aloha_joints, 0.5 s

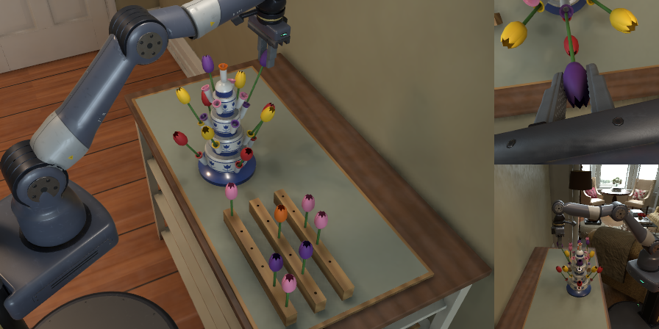R joints 15 55 24 5 100 -1, 664 -140 346, 3 8 -100, 23 97 8, 24. Torso joints 549. Base. Camera -223 -837 1075, 54 47 -70, 65 -76 0
[0.258, 0.960, 0.427, 0.083, 1.748, -0.010, 0.22, 0.549, 0.000, 0.000, 0.000]

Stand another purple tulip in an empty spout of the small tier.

[0.249, 0.893, 0.669, 0.076, 1.579, -0.015, 0.20, 0.549, 0.000, 0.000, 0.000]
